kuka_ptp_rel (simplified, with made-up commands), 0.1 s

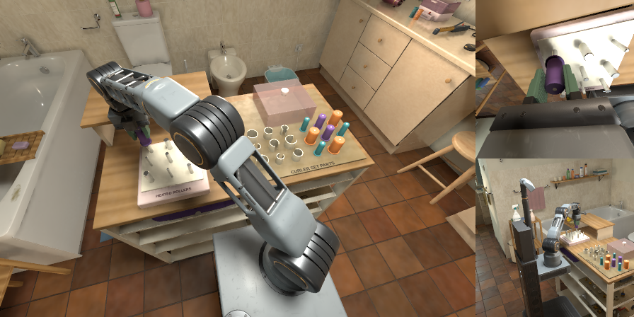R joints -40 43 59 0 78 38, 501 371 144, 0 0 -100, 3 -100 0, 29. Torso joints 443. Base. Camera 11 152 620, 56 -12 -82, -20 -98 0

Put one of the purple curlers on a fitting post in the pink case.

PTP_REL {A1 -0.01, A2 0.49, A3 0.99, A4 -0.01, A5 -1.45, A6 0.00}
GRIP(0.0)
